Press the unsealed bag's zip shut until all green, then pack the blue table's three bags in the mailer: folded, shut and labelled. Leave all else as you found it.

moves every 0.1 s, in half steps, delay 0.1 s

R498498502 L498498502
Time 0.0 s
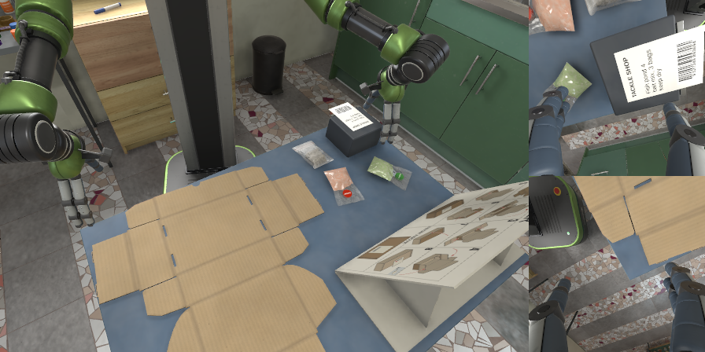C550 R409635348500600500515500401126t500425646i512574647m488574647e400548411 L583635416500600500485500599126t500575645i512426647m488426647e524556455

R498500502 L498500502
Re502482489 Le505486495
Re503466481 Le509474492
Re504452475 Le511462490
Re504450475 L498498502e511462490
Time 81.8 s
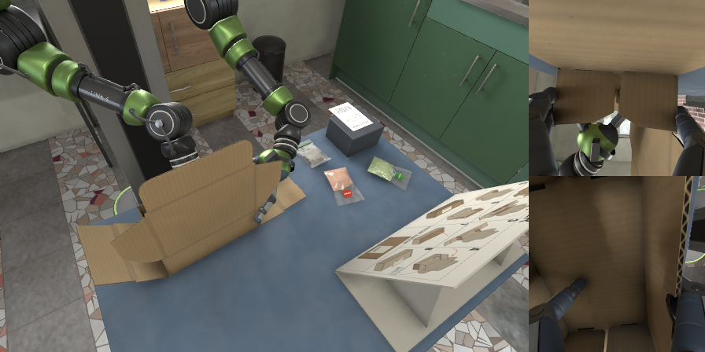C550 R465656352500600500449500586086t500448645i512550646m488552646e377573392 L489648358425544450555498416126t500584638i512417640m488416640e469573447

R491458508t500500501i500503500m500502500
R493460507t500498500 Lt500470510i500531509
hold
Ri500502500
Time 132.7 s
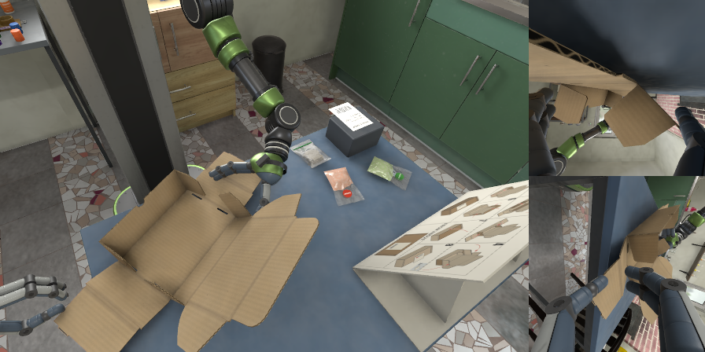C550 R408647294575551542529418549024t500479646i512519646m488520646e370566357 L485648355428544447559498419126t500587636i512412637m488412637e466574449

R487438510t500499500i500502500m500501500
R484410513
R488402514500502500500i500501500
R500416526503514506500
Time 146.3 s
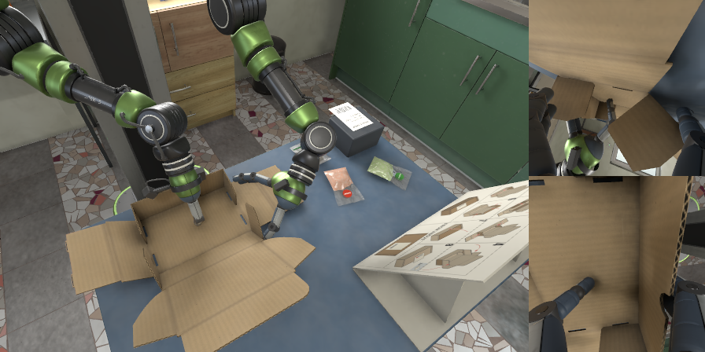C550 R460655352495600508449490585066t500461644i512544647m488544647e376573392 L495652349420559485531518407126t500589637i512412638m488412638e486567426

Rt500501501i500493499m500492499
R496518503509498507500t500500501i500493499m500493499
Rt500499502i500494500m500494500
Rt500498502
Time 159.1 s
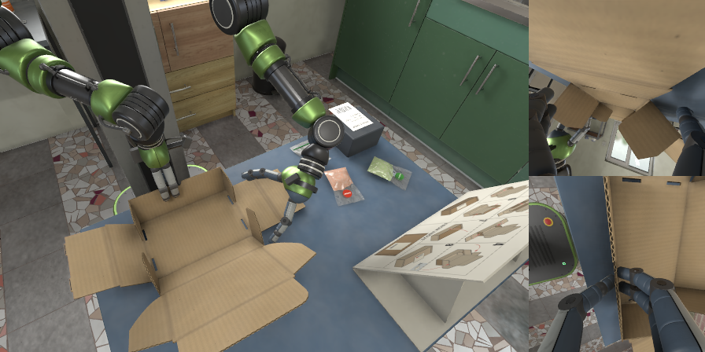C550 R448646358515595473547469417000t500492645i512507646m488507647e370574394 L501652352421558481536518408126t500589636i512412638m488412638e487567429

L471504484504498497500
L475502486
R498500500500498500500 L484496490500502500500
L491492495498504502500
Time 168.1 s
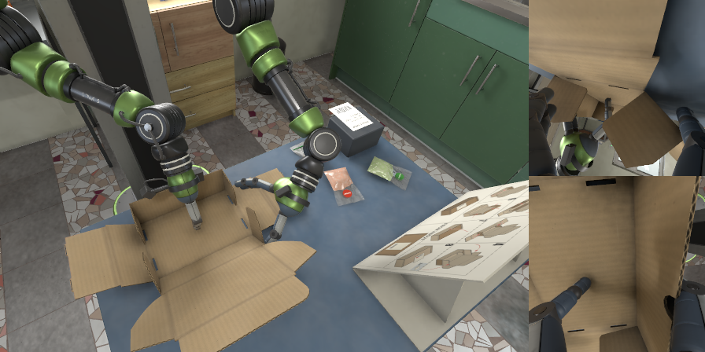C550 R460655351497600504451495587074t500456645i512546647m488548647e375574392 L496652345420559486529517406126t500589636i512412638m488412638e490563421

R498518498513500508500t500505500i500494499m500494499
R498518498513500508500t500506501i500493499m500494500
R498518498513498508500t500506501i500492499m500493500
Rt500506501i500491499m500492500
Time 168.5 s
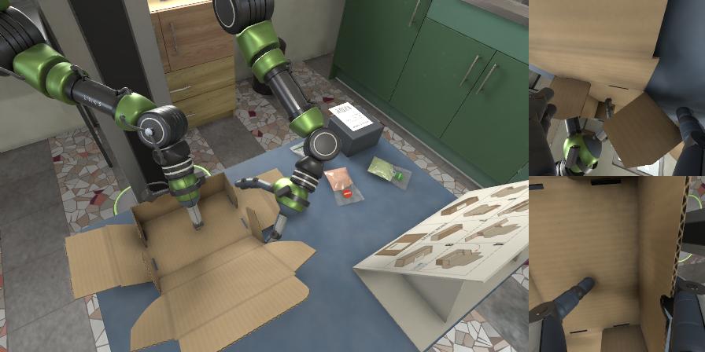C550 R460655349495600508451491587067t500460644i512544647m488544646e378573391 L496652345420559486529517406126t500589636i512412638m488412638e490564421

R496518503i500489499
Rt500503502i500491500m500492500
Rt500501502i500492500m500494500
Rt500499502i500493500
Rm500495500
Rt500498502i500493500
Rt500497502i500494500
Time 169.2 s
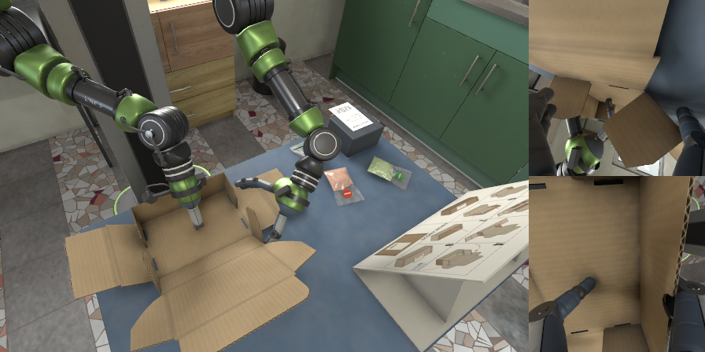C550 R461655349495599509451490586067t500462644i512546647m488546647e378573391 L496652345420559486529517406126t500589636i512412638m488412638e490564421

Rm500496500
L497498505494500503500
L492492513487498508500
Rt500496502 L486488525478496514500
L479484536472496515500
L474484541470496515500
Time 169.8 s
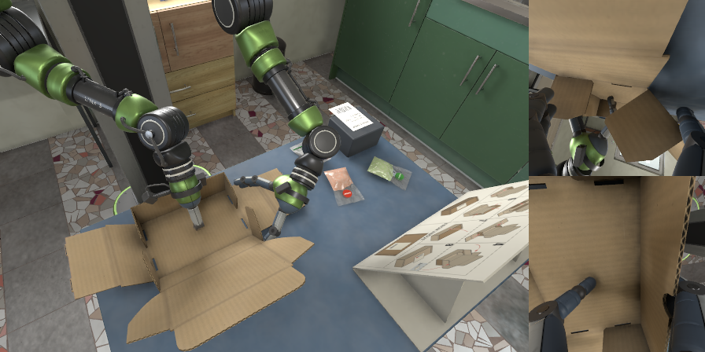C550 R461655349495599509451490586067t500462644i512546647m488547647e379573391 L495651346419555482529512405126t500589636i512412638m488412638e489565424

L472488541473494510500
Ri500494499 L475494532481494505500t500499501
L483498521488496502500
hold
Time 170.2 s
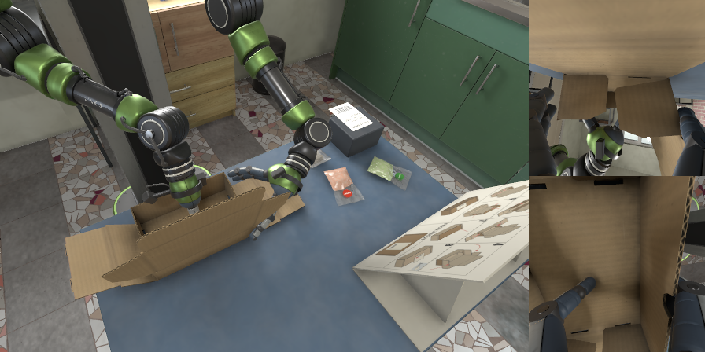C550 R461655349495599509451490586067t500462644i512546647m488547647e379573391 L491648352416546471532500405126t500590636i512412638m488412638e484569432

Lt500497502
hold
Lt500496502
L496500501500500500500t500496503
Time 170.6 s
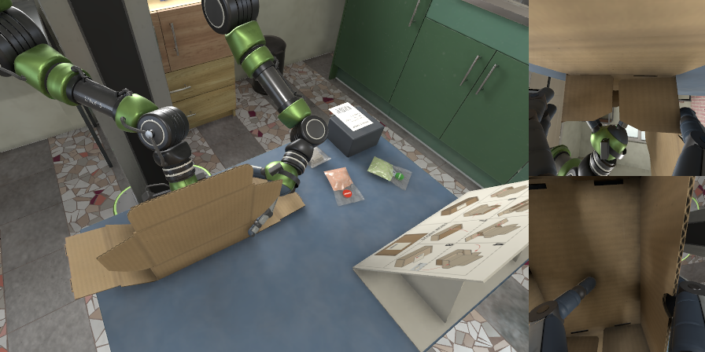C550 R461655349495599509451490586067t500462644i512546647m488546647e379573391 L490648354416545470533497406126t500591636i512412638m488412638e482570434

L490498504500492502500
L483498507501484504500
L478498504498480502500t500496502
L479500497498478502500
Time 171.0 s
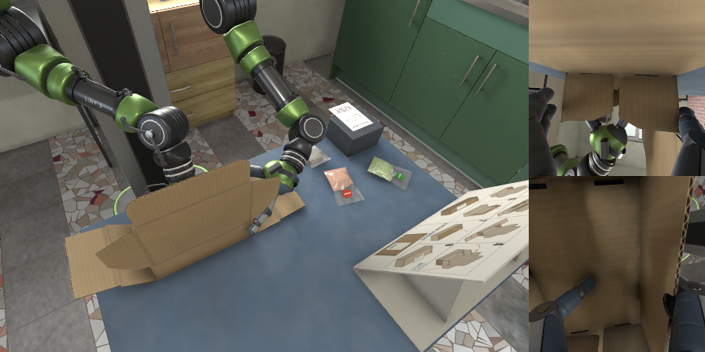C550 R461655349495599509451490586067t500462644i512546647m488547647e378573391 L489648354417544466537498407126t500590637i512412638m488412638e480571436

L485500494500482500500
L491502493500488500500
L493500495t500496502
hold
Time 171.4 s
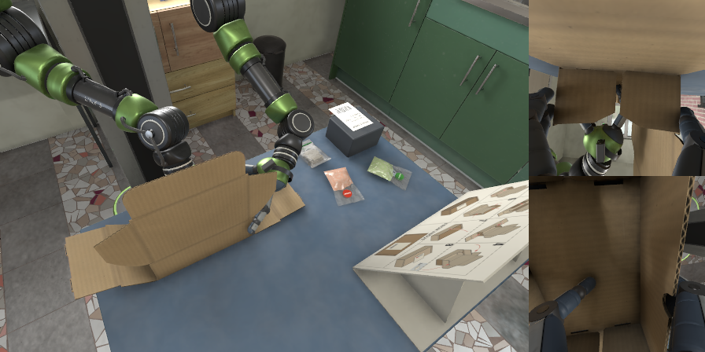C550 R461655349495599509451490586067t500462644i512546647m488546647e379573391 L487648353421544457547498412126t500589636i512412638m488412638e474572442

hold
Lt500499500i500503502m500503502
L498502498t500501500i500504503m500504503
Lt500502499
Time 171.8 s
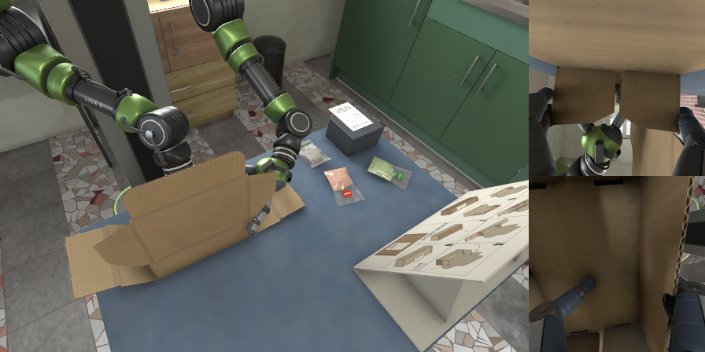C550 R461655349495599509451490586067t500462644i512546647m488546647e379573391 L486648353421543456548498412126t500589636i512413638m488413638e473572442

Li500504503m500498499
Lt500493504i500502501m500503501
hold
Lt500492505i500502501m500505503
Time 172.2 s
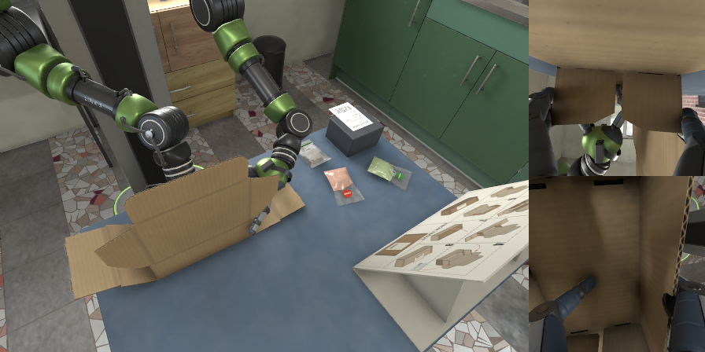C550 R461655349495599509451490586067t500462644i512546647m488546647e379573391 L486648353421543457548498412126t500592635i512415640m488413638e474572442

Li500503502
Lt500495503i500504502
hold
hold
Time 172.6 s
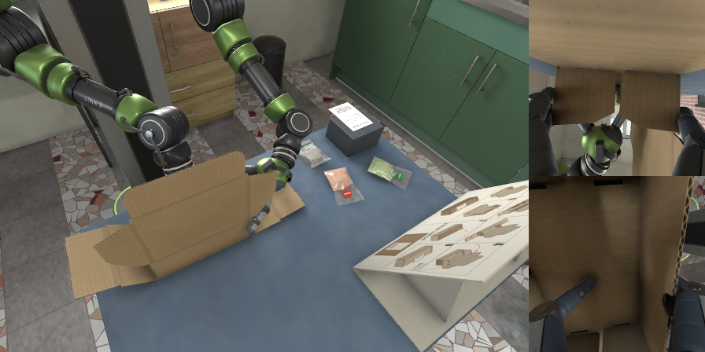C550 R461655349495599509451490586067t500462644i512546647m488546647e379573391 L487648353421543456548498412126t500589637i512415640m488414639e474572442

hold
R495512505
R495506505
R495500505
R495494505
R493486507
R493478509i500497500
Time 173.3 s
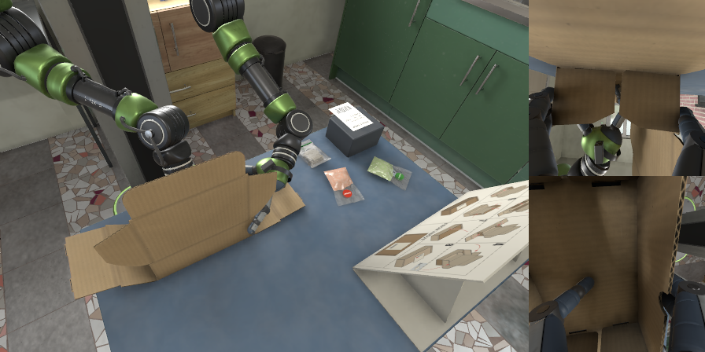C550 R460654350493599511451488586068t500459645i512544646m488544647e378573391 L487648353421543456548498412126t500589637i512415640m488414639e473573442

R493464509t500499500i500499500m500500499 Lt500495503i500504502m500506503
R493452509t500497500i500503501m500502500
R491432508t500495500i500505500m500503500 Lt500493504i500506503m500507504
R491414506m500503500
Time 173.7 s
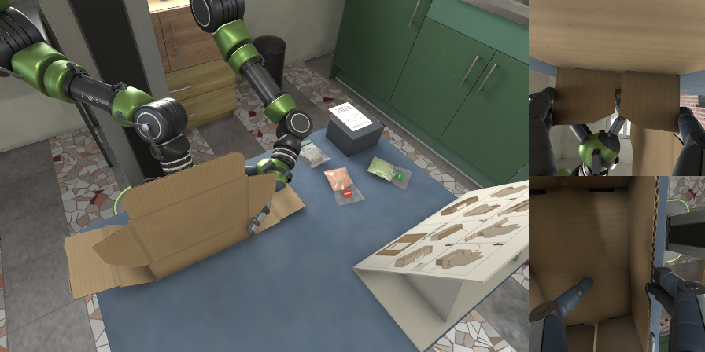C550 R459649351492599512451486586068t500457646i512542647m488543647e377573391 L487648352421544456547498412126t500589637i512415640m488414639e473573442

R488398502500502500500 Lt500491505i500507504m500508504
R486394498500506500500
R476408488497518496500 Lt500489506i500509504m500510505
R468430479495532493500
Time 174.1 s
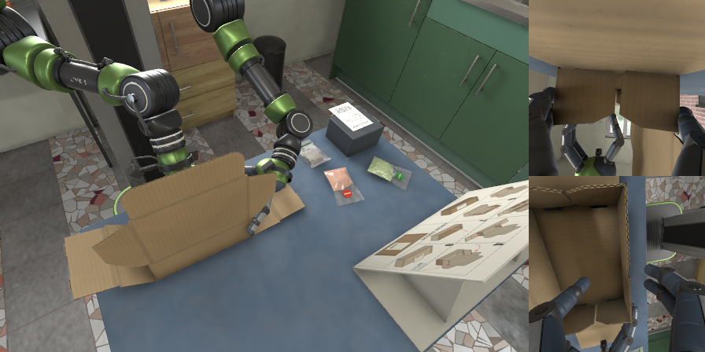C550 R458633351493599512451486586076t500453646i512546646m488546647e373574393 L487648353421544457547498412126t500588637i512416641m488415640e473572442

R456458467490550489500 Lt500488506i500510504m500511505
R449478458490564487500t500504500i500496500m500496500 Lt500487506
R441490447495572485500t500512500i500488500m500488500 Lt500486507i500511505m500512506
R434496442505572483500i500488500m500488500
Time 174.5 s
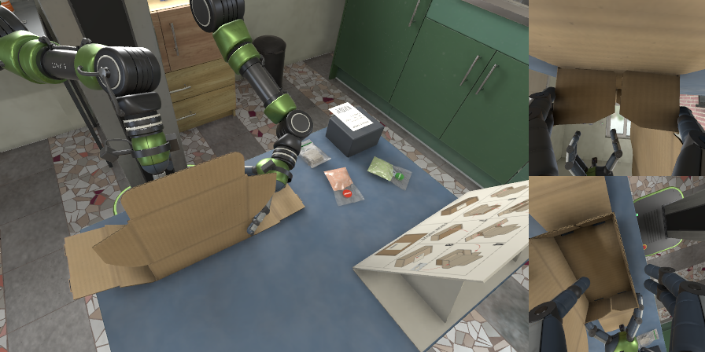C550 R452624346501600509473492596075t500454646i512546646m488545647e369574395 L487648353421544457547498412126t500588637i512416641m488416640e473573442

R431494438515568481500t500512500i500488500m500488500 Lt500484507i500513505m500513506
R427494437523566480500t500512500i500488500m500488500 Lm500515506
R427492435529564477500t500512500i500488500m500488500 Lt500483508i500514506
R425492435531562477500t500508500i500492500m500492500
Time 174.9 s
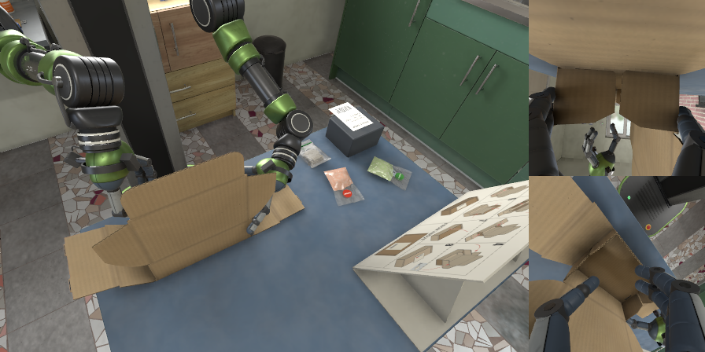C550 R441623336516598512513486598046t500468646i512531647m488531647e365574397 L487648353421544457547498412126t500587638i512416641m488416640e474572442

R425492435529562477500t500509497i500493498m500493498 Lt500481508i500516506m500516506
R425492435529562477500t500504500i500497500m500497500
R425494435529562477500t500507498i500495499m500494499 Lt500479509i500517507m500517507
R425494435529562477500t500517493i500487496m500486496
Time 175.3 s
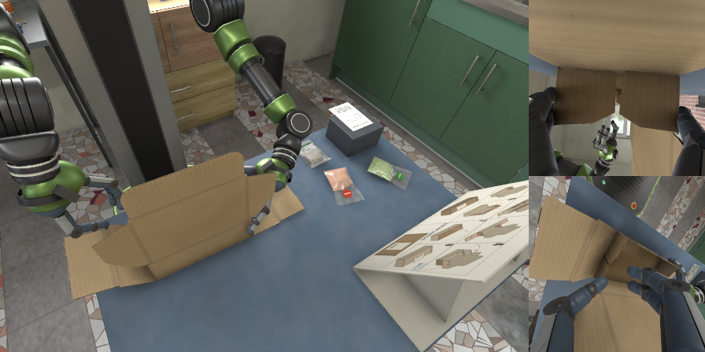C550 R429622325535591520543465583026t500479644i512522646m488522646e367574398 L487648352421544457547498412126t500587638i512417641m488417640e473572442

R425500439529554477500t500502500i500499500m500498500 Lt500478509i500519507m500518507
R426506443524546476500t500494503i500502502m500503502 Lt500477510m500519508
R427520447520530474500 Lt500476510i500520508m500520508
R425530451516518473500t500494502m500504501
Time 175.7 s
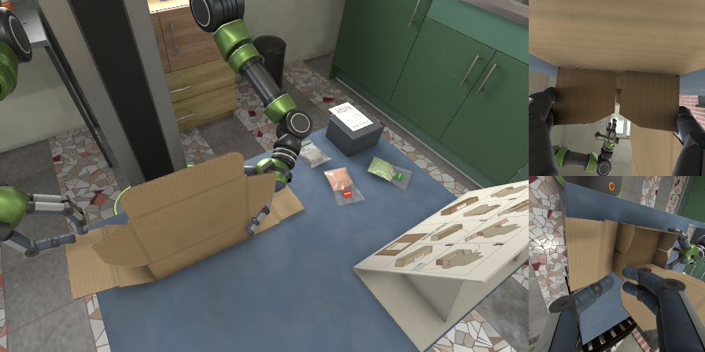C550 R417621314554581520560445558015t500485644i512517645m488516646e369574394 L487648352421544457547498412126t500587638i512417641m488417640e473573442

R426542455512506472500 Lt500474510i500522508m500522508
R429546459509498470500
R440542467506496475500 Lt500472510i500523508m500523508
R453532475503496481500
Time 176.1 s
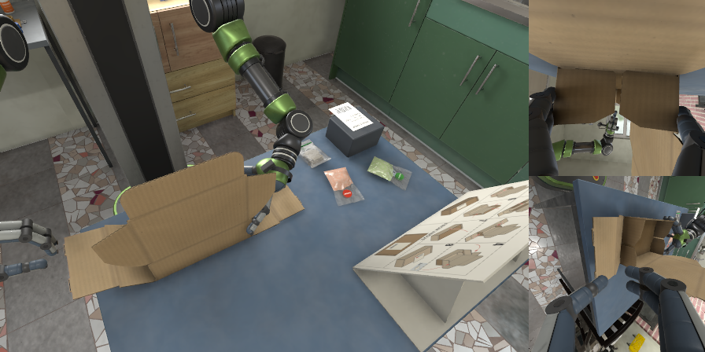C550 R406627306569569523554431548024t500479646i512520647m488520647e369574388 L487648352421544457547498412126t500586638i512417641m488417640e473573442

R473518484500498490500 Lt500471510i500525508m500524509
R487508494 Lt500470510i500526508m500525509
Lt500469510i500527509m500526509
R498498502500500500500
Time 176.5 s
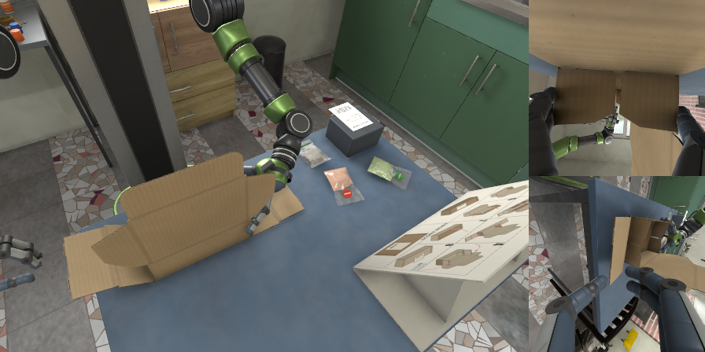C550 R400631303574562525546426548024t500479646i512520647m488520647e369573383 L486648352421544457547498412126t500586638i512417641m488417640e473573442

Lt500467511i500528509m500528509
hold
R523486515493504505500 Lt500465511i500530509m500529510
R561464539478510514500
R599442563465514522500
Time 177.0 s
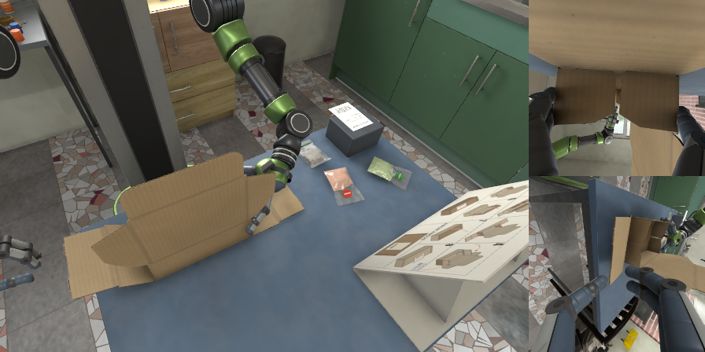C550 R400631303574563524547426548024t500479646i512520647m488520647e369573384 L486648352421544457547498412126t500586638i512417641m488417640e473572442

R620428578457516525500
R626426579457518525500
R628434575459518523500
R629448570465520520500
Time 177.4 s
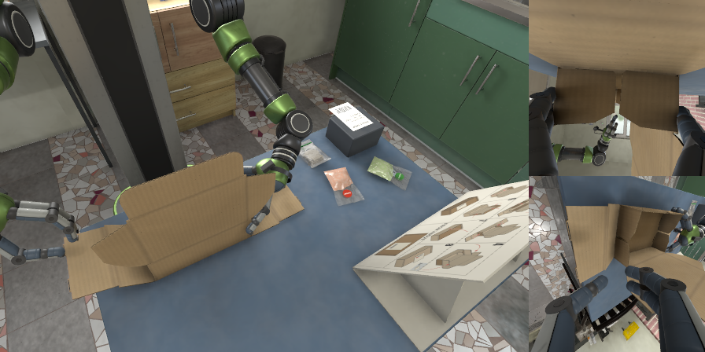C550 R418621313565576503561445558024t500479646i512520647m488520647e366573404 L486648352421544457547498412126t500586638i512417641m488417640e473572442

R632462566469520519500
R636472563475520518500
R638480561477520518500
R639484560479520518500
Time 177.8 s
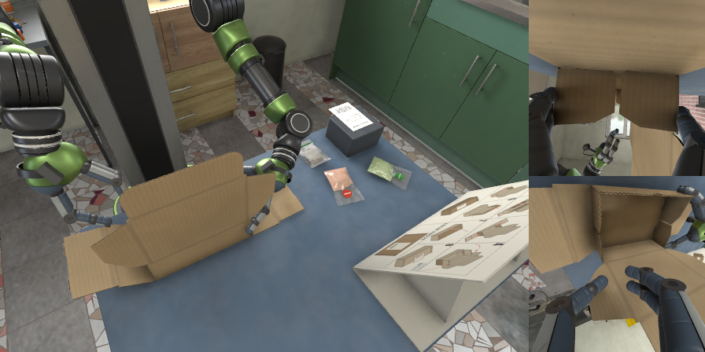C550 R440614324553582481574466558024t500479646i512520647m488520647e360573403 L486648352421544457547498412126t500586638i512417641m488417640e474572442

R639486560481520517500
R635486557482520515500
R628486550484518515500
R606488529486514512500
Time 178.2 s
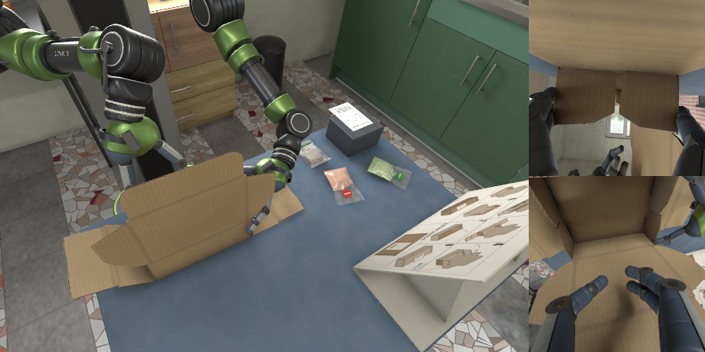C550 R463612333541584465583481552024t500479646i512520647m488520647e374574393 L486648352421544457547498412126t500586638i512417641m488417640e473572442

R577492502
R549496476496504503500
R530498461498500498500
R523500456495500497500
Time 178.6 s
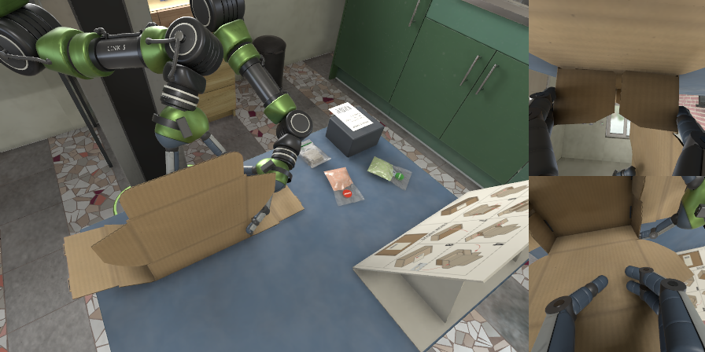C550 R478610336534583457587489547024t500479646i512520647m488520647e391571389 L486648352421544457547498412126t500586638i512417641m488417640e473573442

R521502456
R522504458493500497500
R522506458495500497500 Lt500466511m500530510
R522510458493500495500m500499500
